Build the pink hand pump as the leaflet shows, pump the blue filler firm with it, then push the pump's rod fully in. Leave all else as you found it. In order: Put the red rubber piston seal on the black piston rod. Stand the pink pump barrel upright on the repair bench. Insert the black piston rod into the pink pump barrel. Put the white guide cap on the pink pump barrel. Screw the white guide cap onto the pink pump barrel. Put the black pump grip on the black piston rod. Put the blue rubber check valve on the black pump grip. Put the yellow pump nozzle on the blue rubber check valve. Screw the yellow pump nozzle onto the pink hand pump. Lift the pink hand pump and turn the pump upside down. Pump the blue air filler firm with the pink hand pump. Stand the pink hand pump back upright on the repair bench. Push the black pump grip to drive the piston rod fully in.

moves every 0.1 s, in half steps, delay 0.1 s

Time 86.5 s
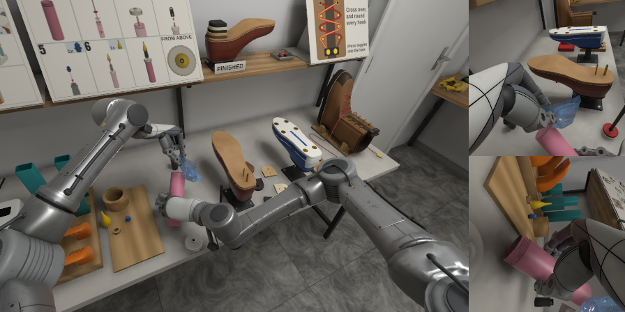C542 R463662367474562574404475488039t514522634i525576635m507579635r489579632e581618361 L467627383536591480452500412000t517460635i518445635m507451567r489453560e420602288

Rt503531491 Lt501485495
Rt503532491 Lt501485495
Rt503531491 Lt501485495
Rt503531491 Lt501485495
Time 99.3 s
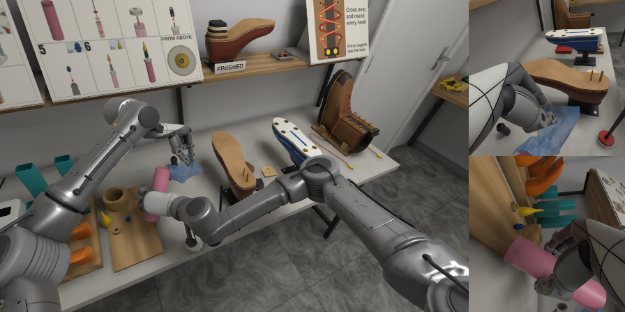C542 R448657367474562574404475488037t514523634i525576635m506576635r489576631e567616360 L474626383535591480452500412000t517461635i518445635m507451567r489453560e421602289

Rt499531490r500497499 Lt502485495
Rt499531490 Lt502485495
Rt498531491 Lt502485495
Rt498531491 Lt502485495
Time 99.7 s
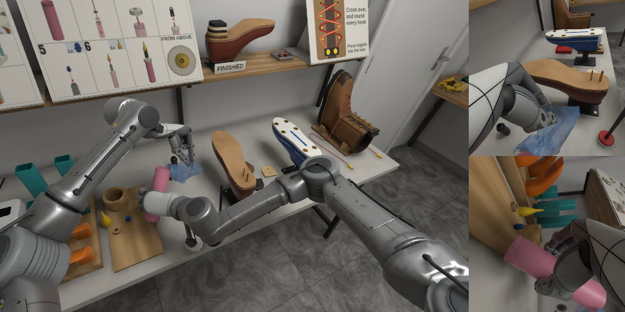C542 R448657367474562574404475488037t514523634i525576635m506576635r489576631e567616360 L474626383535591480452500412000t517461635i518445635m507451567r489453560e421602289

Rt498531491 Lt502485495
Rt498531491 Lt502485495
Rt498531490 Lt502485495
Rt498531490 Lt502485495
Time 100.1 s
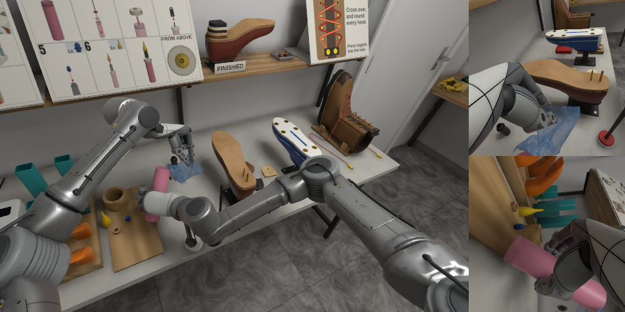C542 R448657367474562574404475488037t514523634i525576635m506576635r489576631e567616360 L474626383535591480452500412000t517461635i518445635m507451567r489453560e421602289

Rt498531491 Lt502485495
Rt498530491 Lt502485495
Rt498531491 Lt502485495
Rt498531491 Lt502485495
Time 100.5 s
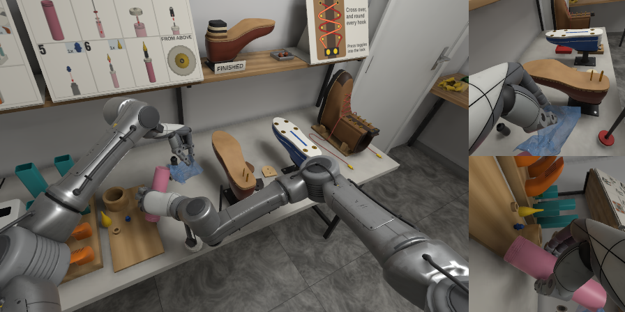C542 R448657367474562574404475488037t514523634i525576635m506576635r489576631e567616360 L474626383535591480452500412000t517461635i518445635m507451567r489453560e421602289

Rt498531491 Lt502485495
Rt498531491 Lt502485495
Rt498531491 Lt502485495
Rt498531491 Lt502485495
